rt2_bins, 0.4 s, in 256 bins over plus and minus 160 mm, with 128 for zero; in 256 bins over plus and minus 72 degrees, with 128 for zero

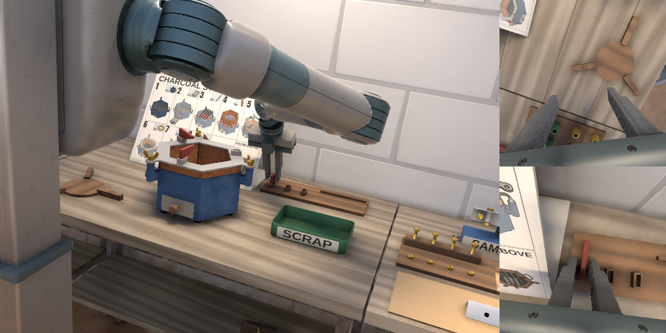R 704 -217 46, 41 0 -91, 3 -100 2, 21. L 453 294 187, 0 0 -100, -87 -50 0, 82. Base. Camera -647 -620 589, 88 31 -35, 37 -92 11

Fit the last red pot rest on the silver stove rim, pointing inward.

0 128 128 128 128 128 128 255 128 128 128 128 128 128 93 128 128 128
